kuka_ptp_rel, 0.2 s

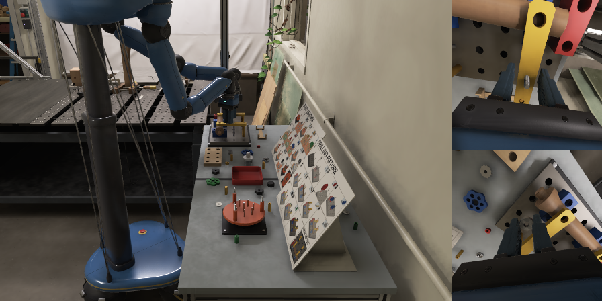R joints -8 10 102 0 -113 -7, 486 -157 137, 0 0 -100, -26 97 0, 23. L joints -23 47 36 0 -83 -16, 637 -16 105, 0 0 -100, 62 78 0, 40. Torso joints 779. Base. Camera -650 -1590 798, 56 72 -41, 79 -62 0

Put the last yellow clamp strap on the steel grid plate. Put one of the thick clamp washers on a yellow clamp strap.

R: PTP_REL {A1 0.06, A2 0.10, A3 -0.22, A4 0.02, A5 0.08, A6 -0.05}
R: GRIP(0.0)
L: PTP_REL {A1 0.00, A2 0.42, A3 -0.86, A4 0.00, A5 0.40, A6 0.00}
